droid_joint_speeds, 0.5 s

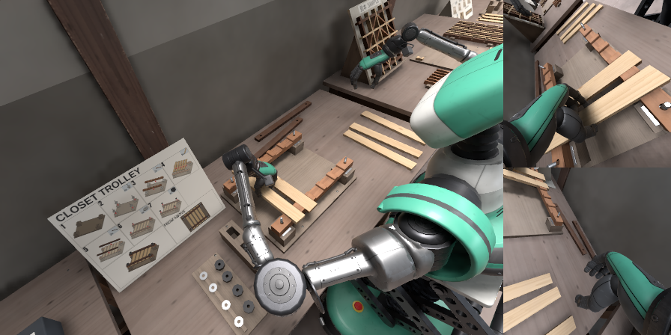R joints 109 86 -73 106 105 -74 -14, 507 -353 214, 0 1 -100, 82 58 0, 50, tips 15 15 124, 21 79 125, 4 79 125, -13 80 121, -27 81 110. L joints 93 67 -70 101 110 -83 -57, 500 250 102, 1 14 -99, 1 99 14, 22, tips 15 -21 124, 16 -72 125, 6 -45 62, -10 -42 56, -22 -42 51. Torso joints 139. Base. Camera 127 580 758, 54 -41 -73, -69 -72 -10

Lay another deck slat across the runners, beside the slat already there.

[0.00, 0.00, 0.00, 0.00, 0.00, 0.00, 0.00, 0.48, 0.000, 0.000, 0.000, 0.000, 0.000, 0.000, 0.000, 0.000, 0.000, 0.000, 0.000, 0.000, 0.000, 0.000, 0.000, -0.13, 0.07, 0.05, -0.06, 0.21, 0.12, -0.18, 0.93, 0.002, -0.002, -0.001, 0.000, 0.000, 0.000, 0.000, 0.000, 0.000, 0.000, 0.000, 0.000, 0.000, 0.000, 0.000, 0.000, 0.000, 0.000, 0.000]
